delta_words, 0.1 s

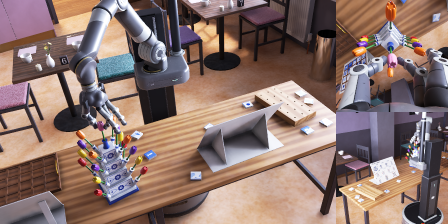R -384 887 1128, 3 100 -9, 96 -6 -28, 22, tips 0 -24 176, 30 97 176, 0 21 178, -30 94 177. Base. Camera 1296, -6 60 80, 99 10 0

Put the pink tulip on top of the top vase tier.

R down 3 tipaway 0 close 16t500509497i500500500m500485495r500500500 B500500500
